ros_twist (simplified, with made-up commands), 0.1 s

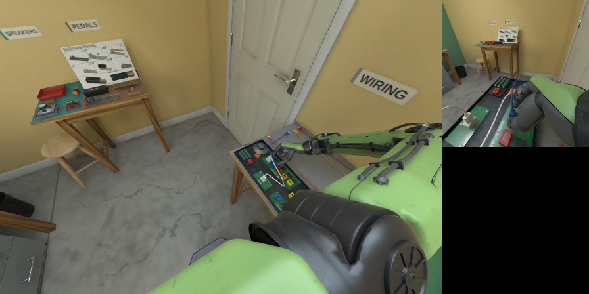R 335 -467 50, -4 57 -82, 100 7 1, 13, tips 15 27 125, 15 67 126, 6 44 74, -10 40 66. Base. Head -29 52. Camera 116 -37 657, 55 -30 -78, -48 -88 0

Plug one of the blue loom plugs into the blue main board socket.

twist: {linear: {x: 0.004, y: 0.010, z: -0.004}, angular: {x: 0.00, y: 0.00, z: 0.00}}
gripper: {position: 0.013}
thumb: {thumb_x: 0.000, thumb_y: 0.000, thumb_z: 0.000}
index: {index_x: 0.000, index_y: 0.000, index_z: 0.000}
middle: {middle_x: 0.000, middle_y: 0.000, middle_z: 0.000}
ring: {ring_x: 0.000, ring_y: 0.000, ring_z: 0.000}
cmd_vel: {linear: {x: 0.000, y: 0.000}, angular: {z: 0.00}}
head: {pan: 0.00, tilt: 0.00}
